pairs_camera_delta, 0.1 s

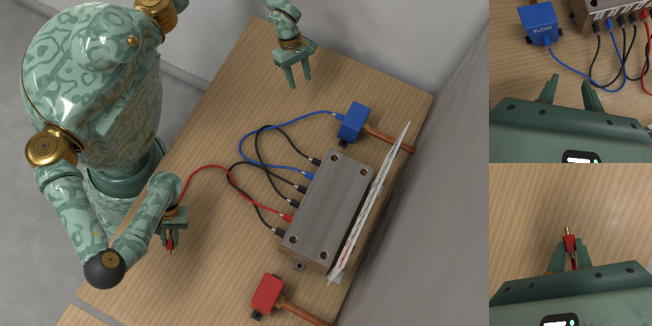R -212 224 1574, -2 78 63, -100 1 -4, 21. L 165 -247 1647, 26 74 62, -85 48 -22, 44. Base. Camera 2415, 2 -38 -92

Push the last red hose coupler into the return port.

R: position x=+28 y=-5 z=-49 rotation rx=+0.3 ry=-4.4 rz=-10.7 grip=-21 | L: position x=+0 y=+0 z=+0 | base forward=+0 left=+0 turn_left=+0.0
